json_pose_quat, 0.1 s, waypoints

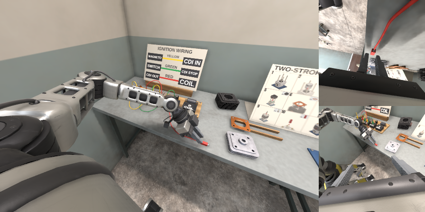R 265 -235 311, 34 69 -64, 88 -48 -5, 110. L 430 54 37, 12 -71 -69, 99 16 0, 20. Base. Head 35 40. Camera 110 48 445, 63 44 -64, 57 -82 0
{"right": {"position": [0.265, -0.235, 0.311], "rotation": [0.237, -0.785, -0.453, -0.351], "gripper": 0.110}, "left": {"position": [0.430, 0.054, 0.037], "rotation": [0.299, 0.595, 0.702, -0.254], "gripper": 0.020}, "base": [0.000, 0.000, 0.000], "head": [0.605, 0.700]}

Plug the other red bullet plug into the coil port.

{"left": {"position": [0.434, 0.036, 0.017], "rotation": [0.302, 0.596, 0.701, -0.251]}, "base": [0.000, 0.000, -0.001], "head": [0.602, 0.700]}
